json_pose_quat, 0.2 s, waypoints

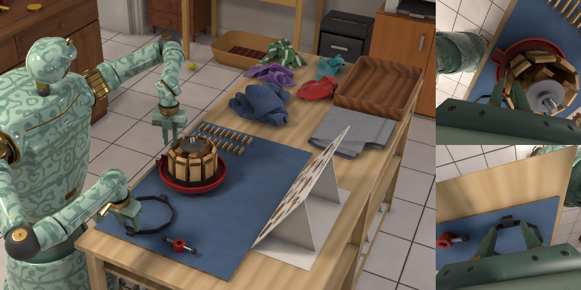R 457 -77 56, -1 26 -97, -100 -1 1, 50. L 412 251 154, 0 0 -100, 95 32 0, 20. Base. Camera 1311 -1154 1297, -37 73 -57, 89 46 1
{"right": {"position": [0.457, -0.077, 0.056], "rotation": [0.089, -0.703, 0.699, 0.095], "gripper": 0.050}, "left": {"position": [0.412, 0.251, 0.154], "rotation": [0.001, 0.584, 0.812, 0.001], "gripper": 0.020}, "base": [0.000, 0.000, 0.000]}

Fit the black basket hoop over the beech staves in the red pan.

{"right": {"position": [0.457, -0.078, 0.056]}, "left": {"position": [0.414, 0.249, 0.167], "rotation": [0.000, 0.584, 0.812, 0.001]}}
